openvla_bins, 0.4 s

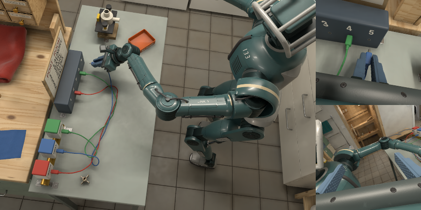R 215 -415 1096, -18 94 -27, -98 -14 16, 110. L -279 -189 1335, -81 14 57, 16 -88 44, 13. Base. Camera 2098, 9 -42 -90

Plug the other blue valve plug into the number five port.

128 128 128 128 128 128 255 120 131 133 129 124 120 0 128 128 128
